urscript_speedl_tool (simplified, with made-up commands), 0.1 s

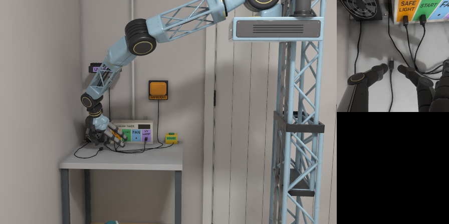R -347 486 2096, 7 89 45, 99 1 -17, 24, tips 0 -25 176, 30 124 157, 0 23 178, -30 125 157. Base. Camera 534, 0 15 99, 100 0 0

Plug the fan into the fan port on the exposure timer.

speedl(in_tool([-0.022, -0.001, 0.055, 0.00, 0.00, 0.00]), a=5)
rq_move(214)
set_thumb([0.000, 0.000, 0.000])
set_index([0.000, 0.000, 0.000])
set_middle([0.000, 0.000, 0.000])
set_ring([0.000, 0.000, 0.000])
set_base([0.000, 0.000, 0.00])
